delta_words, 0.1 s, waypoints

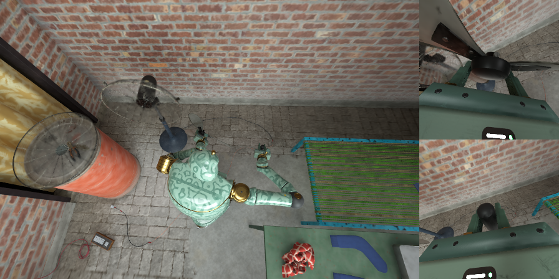R 345 1316 523, 18 42 89, 98 0 -19, 26. L -123 1344 645, -3 52 85, 73 59 -33, 72. Base. Camera 2359, -4 91 40, 100 4 0

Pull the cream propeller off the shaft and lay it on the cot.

R left 2 up 1 tipaway 1 close 26 L left 1 up 1 tipright 1 close 8 B507500495
